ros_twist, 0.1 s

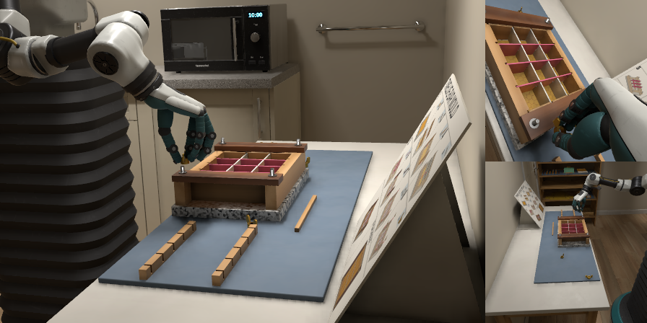R 518 -453 130, 4 3 -100, 82 57 5, 8, tips 15 30 125, 21 52 126, 4 52 124, -12 64 121, -28 50 109. Base. Camera 912 -1487 387, -26 93 -24, 96 26 -4

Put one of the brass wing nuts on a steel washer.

twist: {linear: {x: -0.023, y: 0.031, z: 0.004}, angular: {x: 0.01, y: 0.05, z: 0.70}}
gripper: {position: 0.000}
thumb: {thumb_x: 0.000, thumb_y: 0.000, thumb_z: 0.000}
index: {index_x: 0.000, index_y: 0.000, index_z: 0.000}
middle: {middle_x: 0.000, middle_y: 0.000, middle_z: 0.000}
ring: {ring_x: 0.000, ring_y: 0.000, ring_z: 0.000}
little: {little_x: 0.000, little_y: 0.000, little_z: 0.000}
cmd_vel: {linear: {x: 0.000, y: 0.000}, angular: {z: 0.00}}
